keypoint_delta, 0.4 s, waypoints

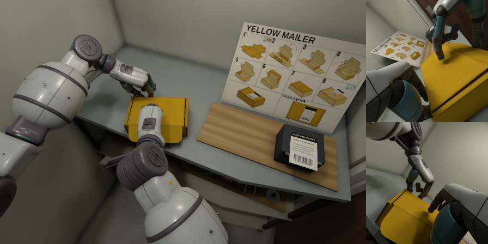R -101 528 370, 3 89 46, 4 -46 89, 58, tips 21 4 153, 21 110 154, 9 54 93. L -155 544 525, 17 97 16, -98 16 8, 2, tips 21 -42 153, 24 -75 155, 9 -55 93. Base. Camera 1463, -1 81 59, 100 1 0

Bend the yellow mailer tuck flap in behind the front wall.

R501486504503487541502473521t501501501i500500500m500500499 L500500500496500500505499499t501500500i500500501m500501499 B500500500
